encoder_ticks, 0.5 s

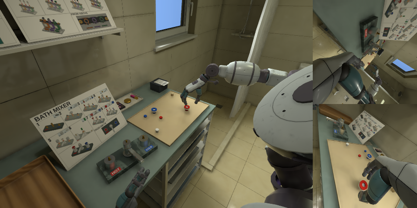R joints 142 83 -106 105 108 -56 -27, 683 -460 891, 0 1 -100, 73 68 0, 51, tips 21 22 153, 34 94 154, 9 94 154. L joints 26 28 21 137 108 -71 114, 503 178 972, 7 -85 52, -45 44 78, 119, tips 21 14 152, 30 -130 154, 6 -130 154. Torso joints 287. Base. Camera 236 388 1504, 56 -61 -56, -75 -67 -1
3669,2993,844,3239,3276,1411,1745,51,21,22,153,34,94,154,9,94,154,2348,2364,2288,3605,3281,1242,3348,119,21,14,152,30,-130,154,6,-130,154,287,0,0,2048

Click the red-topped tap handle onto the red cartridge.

3656,2993,853,3204,3317,1386,1660,51,21,22,153,34,94,154,9,94,154,2348,2364,2288,3605,3281,1242,3348,119,21,14,152,30,-130,154,6,-130,154,287,0,0,2048
